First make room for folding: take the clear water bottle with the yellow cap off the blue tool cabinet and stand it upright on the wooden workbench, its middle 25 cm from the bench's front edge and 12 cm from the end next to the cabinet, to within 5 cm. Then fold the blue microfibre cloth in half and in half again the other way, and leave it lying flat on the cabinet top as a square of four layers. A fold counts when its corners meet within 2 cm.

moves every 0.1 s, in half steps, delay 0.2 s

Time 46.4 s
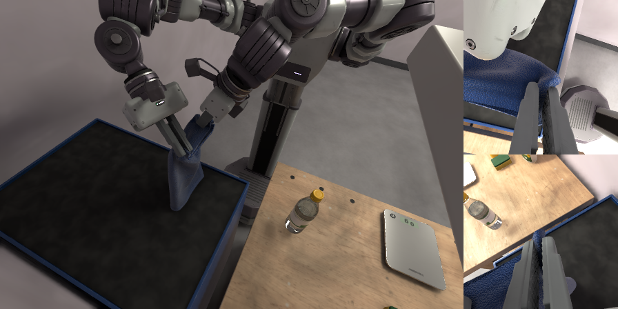C549 R489584317553570452433500426007e464538415 L491585345454587519537500593007e584520367

R596476456498500499500 L594478458
R603488453 L602490456499500498500
R605496453 L604498455501500496500
R605498453498502499500 L606500455
R603500453 L606502455
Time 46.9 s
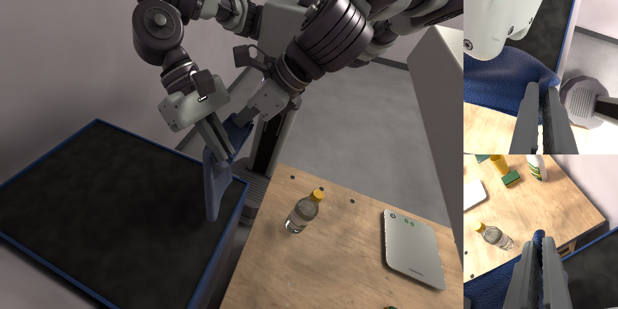C549 R509577307554569452433501426007e478535407 L511577335454587518538500593007e598515366

R600500455496502499500e618526452 L603502458499500498500
R591508461496500499500 L592512463499500496500e532510489
R576520467 L579522469e523520484
R545540482498502499500e538538481 L549542481e512534476
R519554493e492532492 L521558492
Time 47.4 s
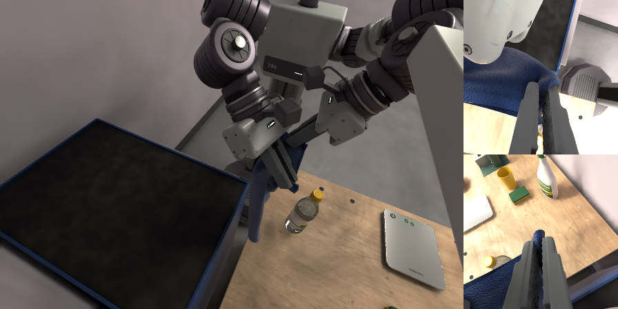C549 R537578293555568451433500426007e508541394 L539578322456588518538500593007e614515364

R498566501e470534496 L503570503
R493566506 L500568506
R498544507 L502546506
R502516506 L503520505
hold
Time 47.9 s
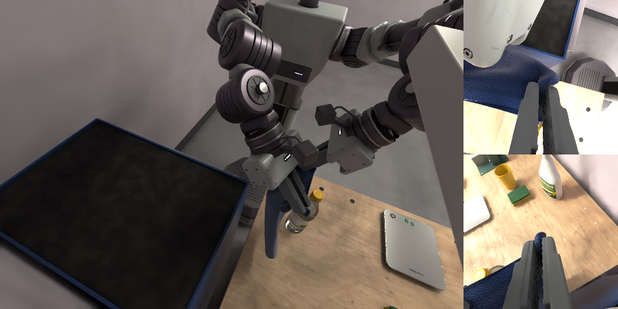C549 R542591291555567451433501426007e504546393 L543591319457588518538500593007e618522359

R496498507
hold
hold
R493500506
R495500505
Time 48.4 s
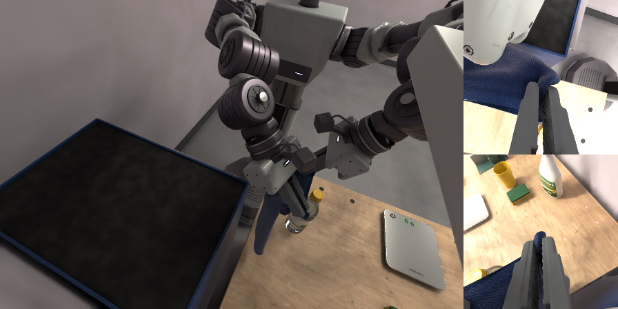C549 R543593291555567450433500426007e503547393 L544594319456588518538500593007e619523359

L500500506
hold
hold
hold
hold
